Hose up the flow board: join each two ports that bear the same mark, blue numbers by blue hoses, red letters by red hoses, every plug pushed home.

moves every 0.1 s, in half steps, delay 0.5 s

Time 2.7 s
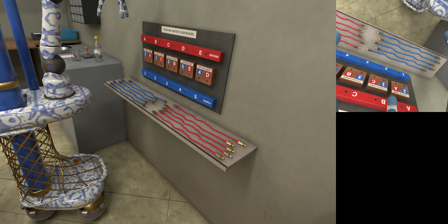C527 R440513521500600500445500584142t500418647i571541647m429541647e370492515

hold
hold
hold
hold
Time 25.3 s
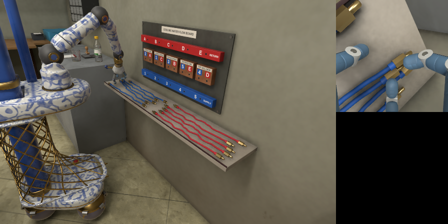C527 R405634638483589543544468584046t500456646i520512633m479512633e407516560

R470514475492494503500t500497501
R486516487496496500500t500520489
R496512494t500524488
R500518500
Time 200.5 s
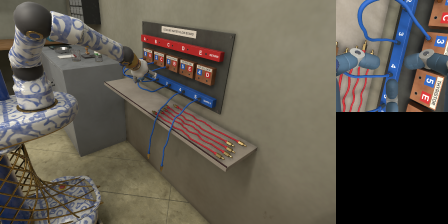C527 R477583507526556579566431528036t500474632i523513632m477513632e409515404

R500598461486482492500
R506602471488486493500
R508604479488488493500
R507604481490488494500
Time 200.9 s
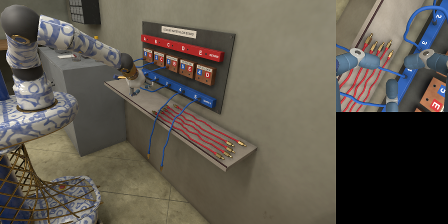C527 R472597489515568572550432554036t500474632i523513632m477513632e406519397

R508604482491490492500
R509602480491490492500
R509602480491490492500
R508604482491490492500
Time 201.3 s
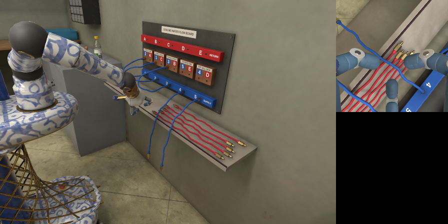C527 R473619480511574567538435566036t500474632i523513632m477513632e413531396

R508604482491490492500
R508602482491490492500
R508598482490490494500
R507590483491492495500
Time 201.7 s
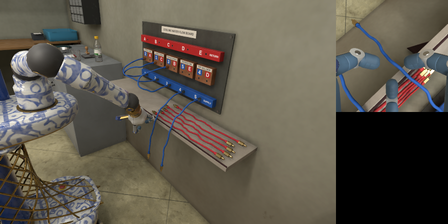C527 R475643476510577563528437572036t500474632i523513632m477513632e420546396

R505568487494494494500
R504542493496496495500
R502520497497498498500
R501506498
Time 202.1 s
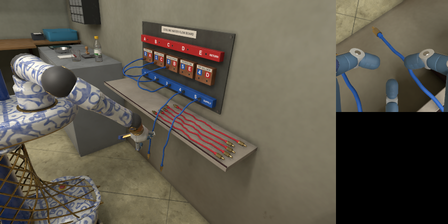C527 R476663473509580560520440577036t500474632i523513632m477513632e423558397

hold
hold
hold
hold
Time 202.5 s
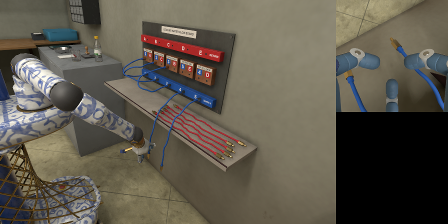C527 R478679470509582557513442581036t500474632i523513632m477513632e425570400

hold
R500498500
hold
hold
hold
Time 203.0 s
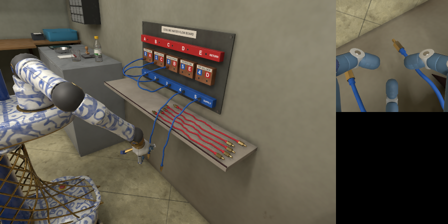C527 R478679470509582556513443581036t500474632i523513632m477513632e426570400

R504508509499498502500
R507520520
R510534534498496503500
R512544542497492505500
R515550549496492507500
R515550549494494506500
R512542547496494502500
